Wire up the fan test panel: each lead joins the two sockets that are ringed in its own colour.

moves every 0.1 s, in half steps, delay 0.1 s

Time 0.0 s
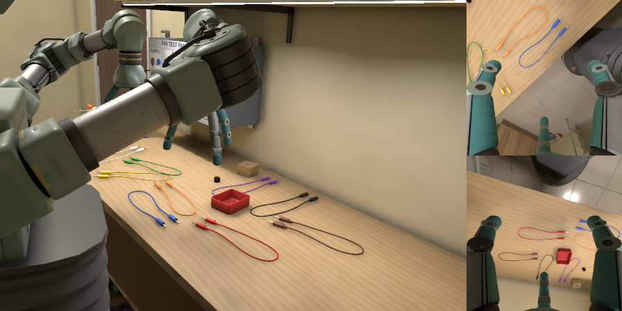C519 R490569456500600500461500592142t500418647i571541647m429541647e499519386 L436570516500600500539500408142t500582647i571459647m429459647e373535535

R498498496 L498496496
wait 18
R498502496 L499504498
R498516496e500522504 L499516498e503518501
R498534496e500540504 L498536496e503536501
R499552498e500558504 L498552496e503552501
R499560498e502562504 L498560496e503560501
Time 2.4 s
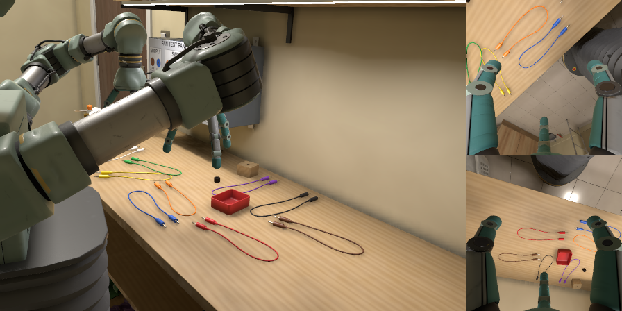C519 R490572456500600500461500592142t500418647i571541647m429541647e500521386 L436573516500600500538500408142t500582647i571459647m429459647e373538535

R499556498e500558504 L499554498e503556501
R498546496e499552503 L499544498e503550501
R500530496e496542504 L498528496e504538498
hold
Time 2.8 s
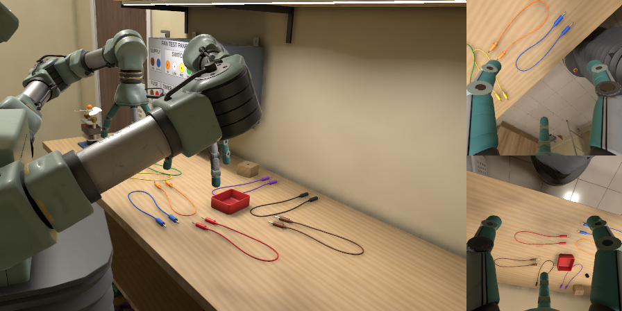C519 R490582456500600500461500592142t500418647i571541647m429541647e500531386 L436583516500600500539500408142t500582647i571459647m429459647e373548535

hold
hold
hold
L499500498
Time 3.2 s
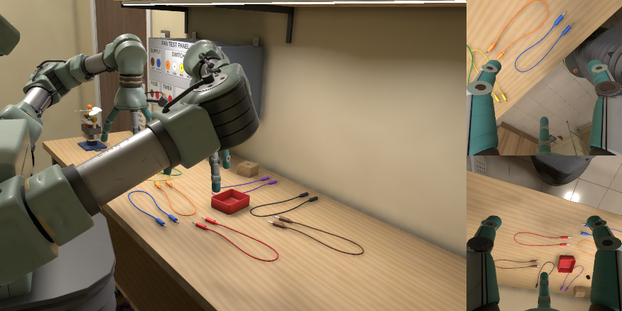C519 R490584456500600500461500592142t500418647i571541647m429541647e499534386 L436585516500600500539500408142t500582647i571459647m429459647e373550535

hold
hold
B499504500
B498511500
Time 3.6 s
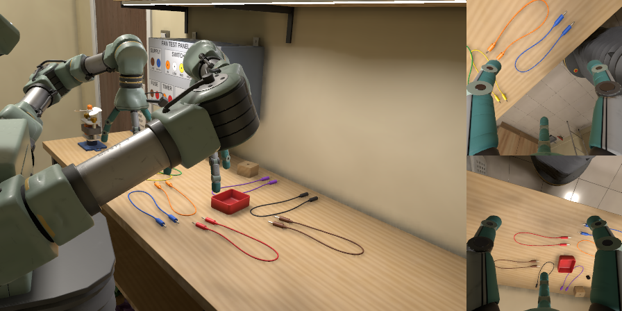C519 R490584456500600500461500592142t500418647i571541647m429541647e499534386 L436585516500600500539500408142t500582647i571459647m429459647e373550535

B496520500
B494528501
B492536501
B491543501
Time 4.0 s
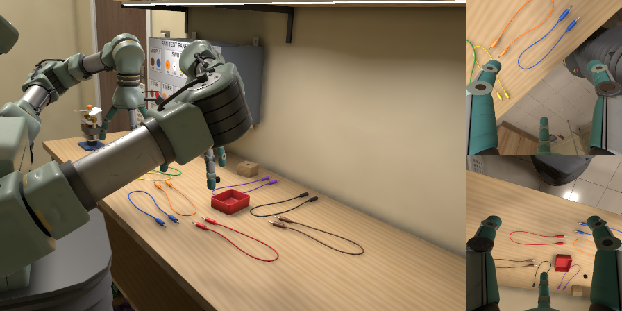C519 R486584461500600500461500592142t500418647i571541647m429541647e495534392 L432585521500600500539500408142t500582647i571459647m429459647e369550541

B490550501
B488555502
B487559502
B487562502
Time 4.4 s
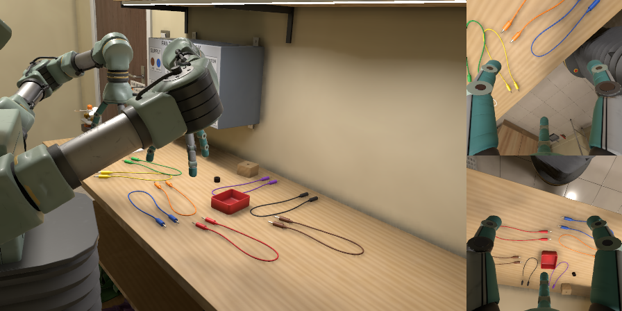C519 R474584479500600500461500592142t500418647i571541647m429541647e484534409 L420585538500600500539500408142t500582647i571459647m429459647e357550558

B487564502
B486565502
B486564501
B487563501
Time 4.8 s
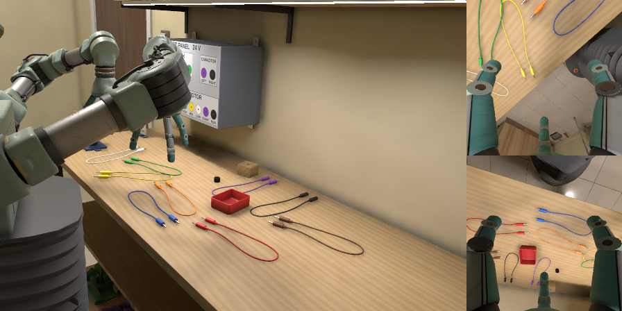C519 R459584501500600500461500592142t500418647i571541647m429541647e468534432 L404585561500600500540500408142t500582647i571459647m429459647e341550579

B488560502
B489555502
B490550501
B491544501
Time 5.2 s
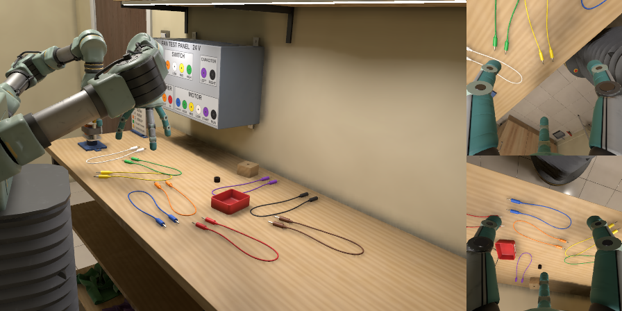C519 R444584523500600500460500592142t500418647i571541647m429541647e454534453 L389585582500600500540500408142t500582647i571459647m429459647e326550600

B492537501
B493529501
B495521501
B497512500
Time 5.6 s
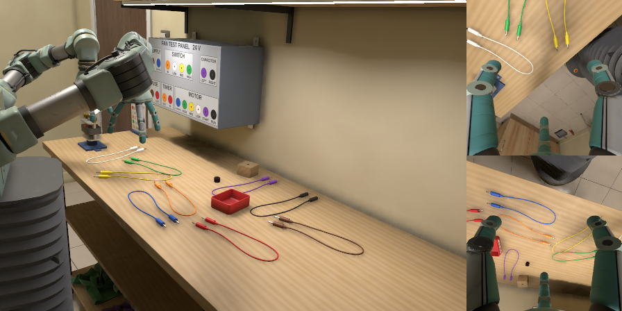C519 R434584536500600500460500592142t500418647i571541647m429541647e445534466 L379585595500600500540500408142t500582647i571459647m429459647e316550613

hold
hold
R500498496
hold
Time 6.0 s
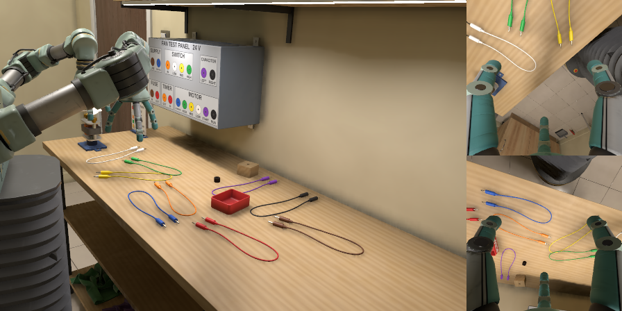C519 R432584538500600500460500592142t500418647i571541647m429541647e443534468 L378585597500600500540500408142t500582647i571459647m429459647e315550616

hold
hold
hold
hold
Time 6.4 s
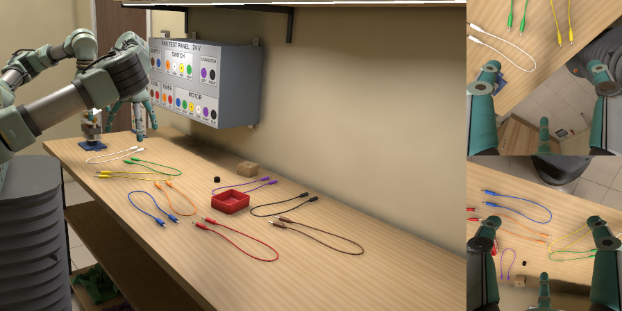C519 R432584538500600500460500592142t500418647i571541647m429541647e443534469 L377585598500600500540500408142t500582647i571459647m429459647e314550616

R506508481497498499500t500502500i498499500m502499500 L516504488499500498500t500497500i498501500m502501500
R513520467492496497500t500511500i491495500m509495500 L533512481496498497500t500489500i490506500m510506500
R523538448485492492500t500512500i490494500m510494500 L557522472492496497500t500488500i490506500m510506500
R531548436477490489500t500510499i491495499m509495499 L578528464488494495500t500490500i491505500m509505500
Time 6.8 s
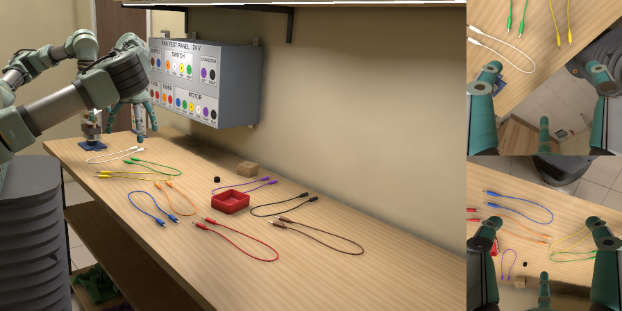C519 R433585536501600498459502591139t500422647i567539647m433539647e444534468 L379586596501600499540499408139t500577647i567461647m433461647e316550616

R535554427470486484500t500507499i491495499m509495499 L597536457483492493500t500493500i491505500m509505500
R534556425464484482500t500505500i490494500m510494500 L606540452479492488500t500495500i490506500m510506500
R533556426463482478500t500505500i489494500m511494500 L611542449475490486500t500495500i491505500m509505500
R532558429463482478500t500506500i489494500m511494500 L610542448472488485500t500494500i491505500m509505500
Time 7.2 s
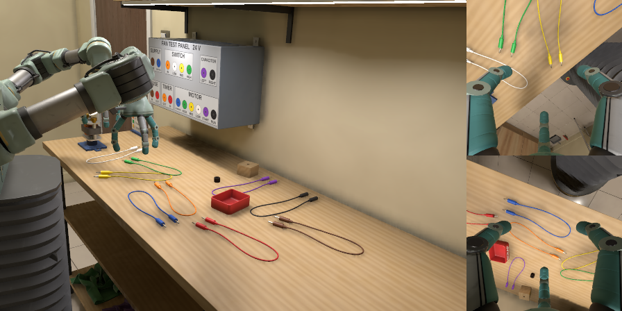C519 R439594525509598483453519586112t500434646i554531646m446531646e446536465 L395592590504599491544490411112t500565647i554469647m446469647e328551616

R532560430463482476500t500508500i490494500m510494500 L610544448471486483500t500493500i490506500m510506500
R533566432463482476500t500508500i490494499m510494499 L610544448471486481500t500492500i490506500m510506500
R535574431466482477500t500509500i490494495m510494495e511540513 L611544449470486479500t500492500i490506498m510506498
R533582432471484477500t500509500i490494491m510494491e518554509 L609542450470488479500t500492499i490506492m510506492
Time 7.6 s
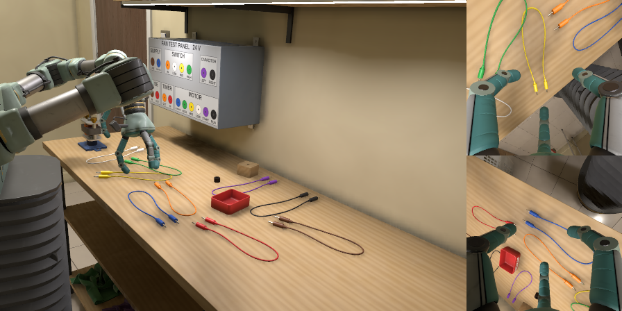C519 R445604513525590464449543574086t500443646i542524646m458524646e446537466 L414600581513596475548472417088t500557647i543475647m457475647e340556617

R532582442478488482500t500509500i488493488m512493488 L609542450472488480500t500492500i490506489m510506489
R525574456488492488500t500512495i490494491m510494491 L610544448475488481500t500491498i490506488m510506488
R517558471t500512492i490494495m510494495 L612544447478488482500t500488493i490506493m510506493
R510540479t500511489i492495498m508495498 L610544448480490483500t500488490i490505497m510505497
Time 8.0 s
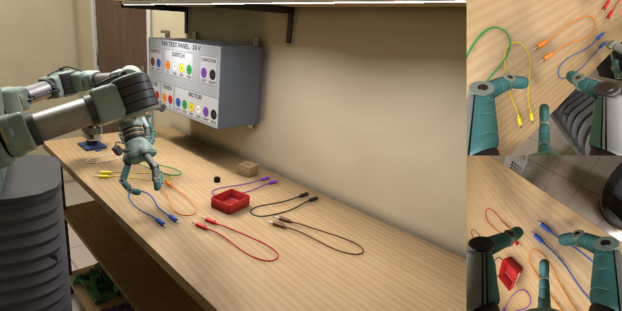C519 R451618503537581454449559563056t500455645i527516634m473516634e449546467 L433607572525589461550454427060t500547646i529483636m471483636e351564615

R505522488t500512490i495497499m505497499 L596538455484492486500t500487489i494503499m506503499
R503508492500500500500t500510494i495497500m505497500 L580530463488494488500t500489492i495503499m505503499
Rt500507498 L556520473t500492496i496503500m504503500
Rt500505500 L539512479496496496500t500494499
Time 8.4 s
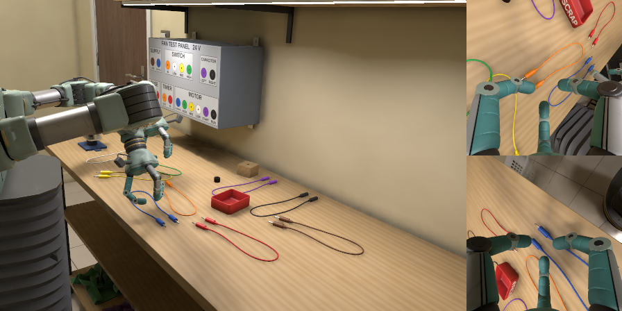C519 R453624500538580454449560562033t500471633i520511633m480511633e451550465 L450614564534582454549442435036t500530634i521488633m479488633e363572612

Rt500504500 L521506488498498496500t500495500i498501500m502501500
Rt500506500 Lt500496500
Rt500504498i497499498m503499498 Lt500497499i498501499m502501499
Rt500503500i500500499m500500499 Lt500495498i494503497m506503497
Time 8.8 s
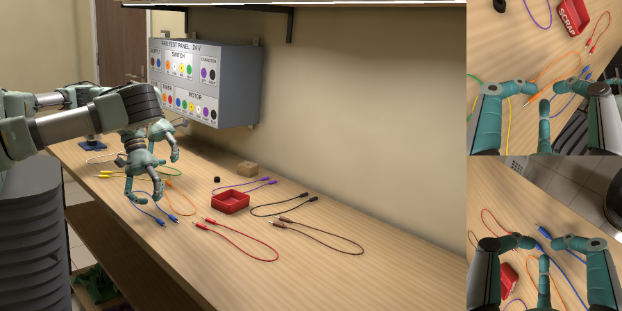C519 R453624500538580454449560562026t500477633i517510633m483510633e451550465 L456616562537580452549440437027t500523633i518490633m482490633e366574610

Rt500501500i501500500m499500500 Lt500499499i498501499m502501499
Lt500499501i502499501m498499501
hold
L498496496
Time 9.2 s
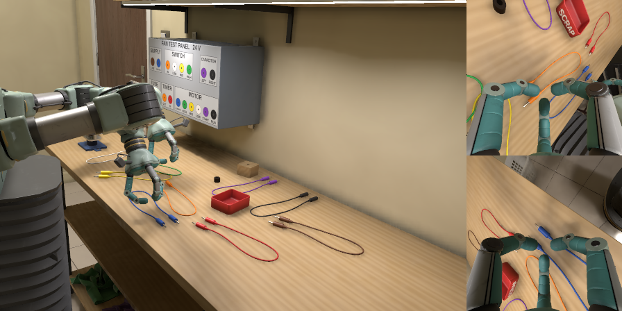C519 R453624500538580454449560562024t500480633i517510632m483510632e451550465 L456616562537580452549440437021t500520632i515491632m485491632e366574610

R498496496 L497494495
hold
hold
hold
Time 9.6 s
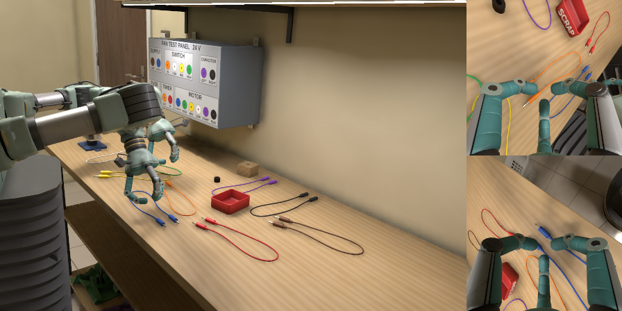C519 R453624500538580454449560562024t500480633i517510632m483510632e451550465 L456616562537580452549440437024t500520633i517490633m483490633e366574610

hold
R502518490
R507538483
R513552476500498500500
R515552477e518554482
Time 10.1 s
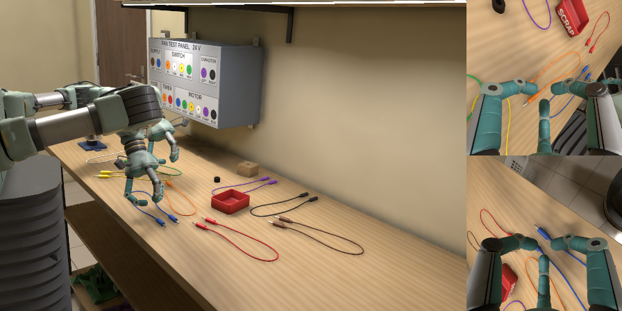C519 R453626499538580454449560562024t500480633i517510632m483510632e452552465 L455616562537580452549440437024t500520633i517490633m483490633e366574610

R514540479e515546481 Le503494496
R512528483e513540485
hold
hold
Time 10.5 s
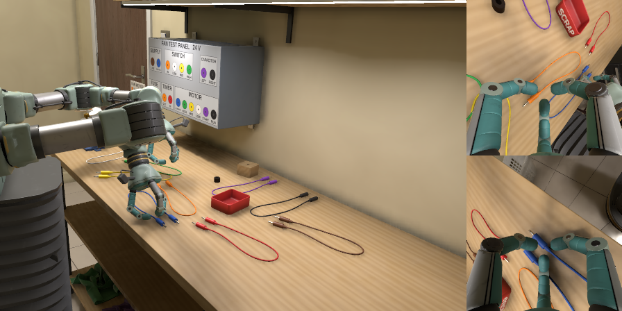C519 R456634496538580454449560561024t500480633i517510632m483510632e454559462 L456616561537580452549440437024t500520633i517490633m483490633e366573610

hold
hold
hold
R498500496t500504500i496498500m504498500
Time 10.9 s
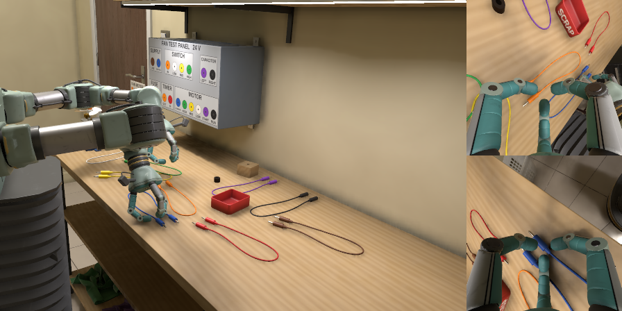C519 R456635495538580454449560561024t500480633i517510632m483510632e455560461 L455616562537580452549440437024t500520633i517490633m483490633e366573610

Rt500505500
Ri496498500m504498500
R499498498t500504500i496498500m504498500
Rt500504500i496498500m504498500
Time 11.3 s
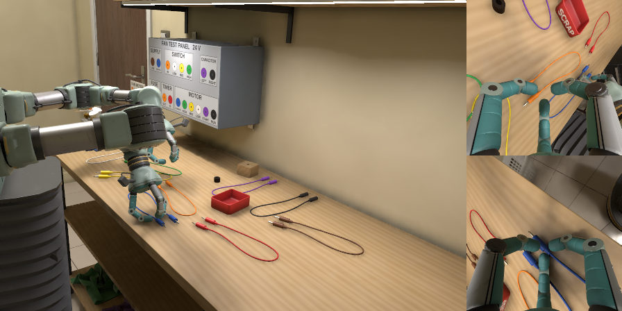C519 R456635495538580454449560561016t500484632i514508632m486508632e455560461 L455616562537580452549440437024t500520633i517490633m483490633e366573610

Rt500504500i496498500m504498500
Rt500504500i496498500m504498500
Rt500504500i496498500m504498500 L497496495
R499492498t500505500i499500500m500500499 L499494480
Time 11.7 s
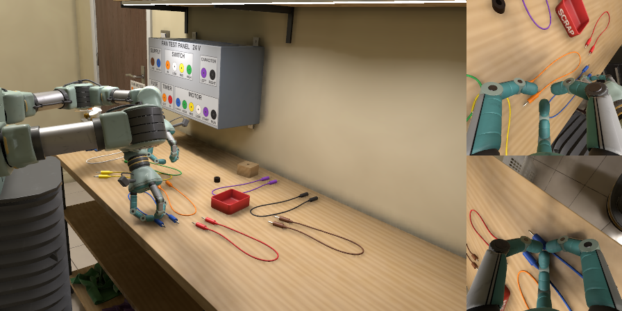C519 R456635495538580454449560561007t500489632i510506633m490506633e455560461 L455616562537580452549440437024t500520633i517490633m483490633e366573610

R499486498t500505500i500501499m500501499 L500492464500502500500
R498476496t500500499i497499498m503499498 L503488438500504500500
R498468496t500502497i493496495m508496496 L505484420500506500500
R499454494t500503497i492495495 L506482399500510500500
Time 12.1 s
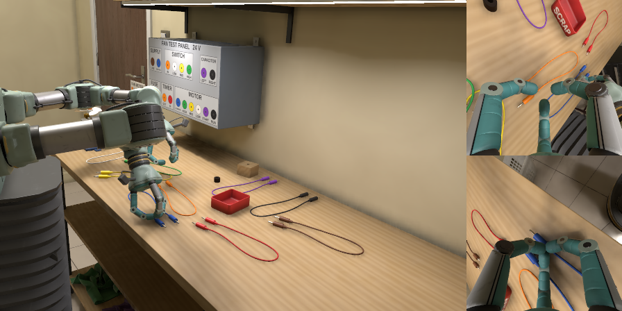C519 R456633496538580454449560561003t500494632i509506633m490506632e455559461 L456615557536580452548440436024t500520633i517490633m483490633e368572609

R498440492499498498500t500502499i495497498m505497498 L506480386500512500500
R497430477498486496500t500501500i498499499m502499499 L507482378500514500500
R495426462498474492500 L508484376500516500500
R493432445497464490500i497498498e506454444 L509492375500516500500
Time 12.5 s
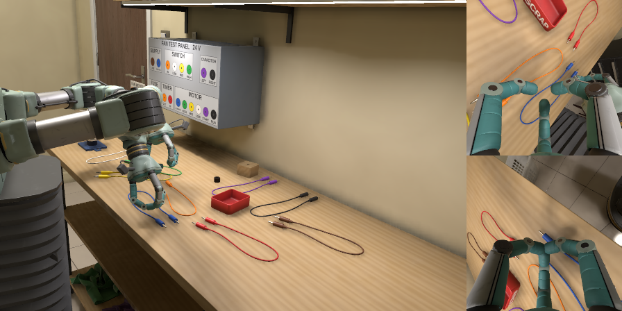C519 R456625494540580454448561560000t500493632i507504632m493504632e453551460 L457613539533580450544440434024t500520633i517490633m483490633e377571604

R493442436499462489500 L512504376500514500500
R492454430499462489500 L514524384500512500500
R493462432499464489500 L517540398500510500500
R492470439500472491500 L516550423
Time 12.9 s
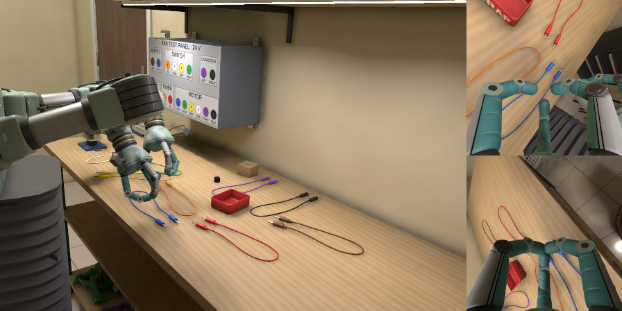C519 R456615485553577464440564548000t500493632i507504632m493504632e454543449 L459613519529580447539440430024t500520633i517490633m483490633e388571595

R494476452499480494500 L513550449
R497484470 L508544471
L505532484
L500518491
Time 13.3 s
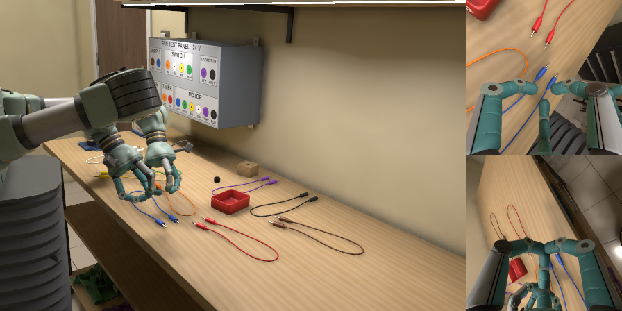C519 R455610476561574472437567539000t500493632i507504632m493504632e455539440 L461622508527580446537440429024t500520633i517490633m483490633e395576588

R497498499
hold
hold
hold
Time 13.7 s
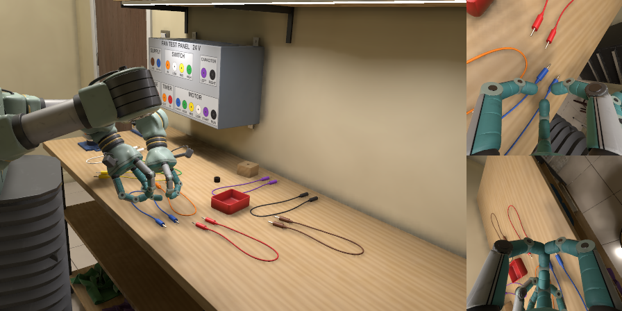C519 R455610476561574472437567538000t500493632i507504632m493504632e455539439 L462624507527580446537440429024t500520633i517490633m483490633e395578588

hold
L498498501
R496498502 L499498503
hold
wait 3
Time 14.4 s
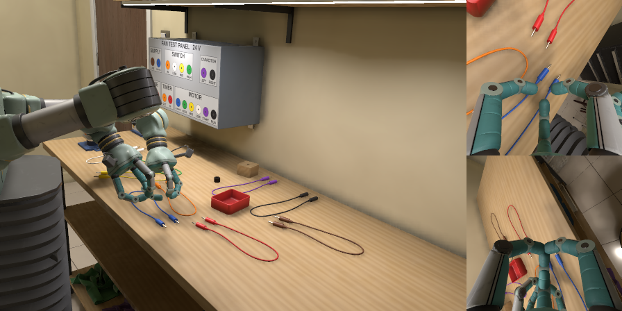C519 R455610476561574472437567539000t500493632i507504632m493504632e455539440 L462624507527580446537440429024t500520633i517490633m483490633e395578588

R502490481500506500500t500500499i499499499m502499499 L486486498502498499500
R508484462499512503500t500495500i503502499m497502499 L474472497502492499500
R514476442501522506500t500489501i508505500m492505500e502492437 L457456494500484500500
R516472429500532509500t500488501i510506501m490506501e500490424 L450452489500474500500
R520470423501540511500 L449472478500470500500
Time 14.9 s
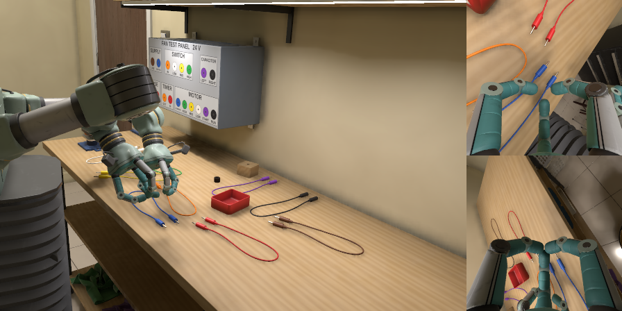C519 R456608471558575468438566542007t500488632i510506632m490506632e454537435 L459621507530580448539440430024t500520633i517490633m483490633e394576590

R521470420501542511500 L455500469500468500500
R521470425503540510500 L475528468500476500500
R517472431502534508500 L493540472
R513478445501524506500 L506538481
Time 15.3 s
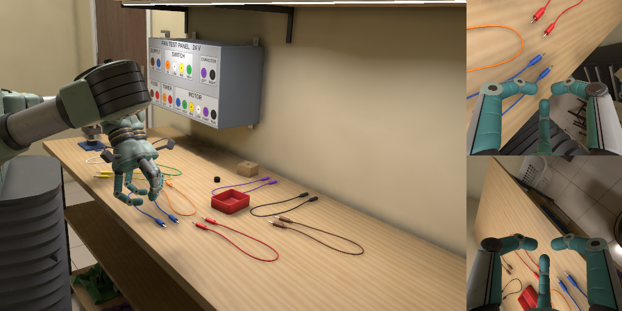C519 R459604458545578457445562556024t500480633i517510633m483510633e453534421 L452619503538580454550440438024t500520633i517490633m483490633e393574590

R509484460500516504500 L507530488
R504488476 L503518492
hold
R498496496
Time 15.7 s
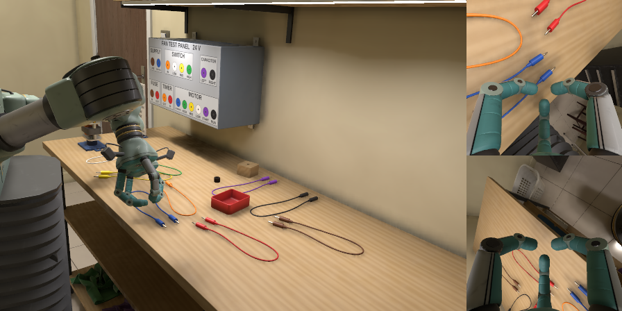C519 R461601450537580453450560563025t500480633i518510633m482510633e451532412 L453625501539580455552440439024t500520633i517490633m483490633e395578588

hold
L498496501
hold
L501504497
L506518490
